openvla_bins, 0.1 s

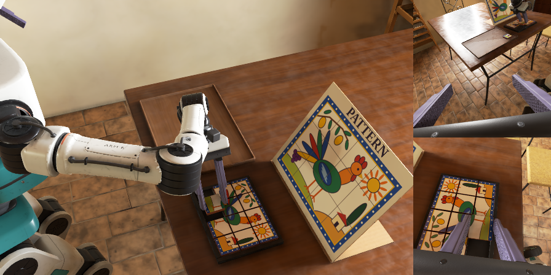R 18 168 1231, 19 95 24, -94 25 -24, 49. L -600 -313 1446, 82 48 30, -18 73 -66, 128. Camera 1066, 0 -69 -72

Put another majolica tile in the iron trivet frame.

128 129 129 128 128 128 80 128 128 128 128 128 128 255
